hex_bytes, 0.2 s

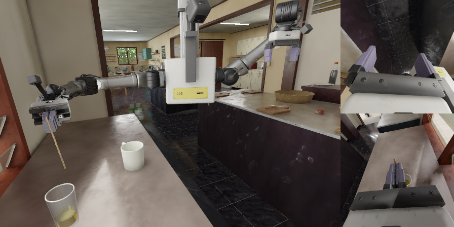R -341 152 445, 44 29 -85, -89 2 -46, 2. L 464 1 749, 0 100 0, -100 0 4, 94. Base. Camera 445, -1 29 96, 100 4 0

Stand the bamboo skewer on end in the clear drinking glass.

8E58309D883A92B7C4FFF800800800800800800000800800800
